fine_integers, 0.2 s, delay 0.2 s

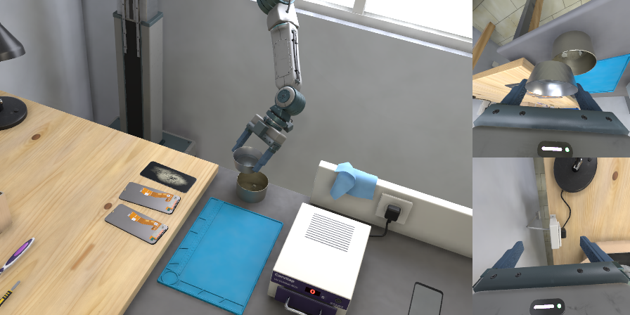R 724 -239 285, 0 0 -100, 0 100 0, 110. L 437 675 66, 57 -34 -75, 52 86 0, 88. Camera 1561 995 1060, -73 -23 -65, -37 92 9
72425,-23866,28453,-3,-31398,33,11000,43731,67482,6607,6517,23376,-2441,8800

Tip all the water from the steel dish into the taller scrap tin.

72417,-23873,28450,-4,-31405,16,11000,42857,73353,6022,7286,23162,-2677,7763
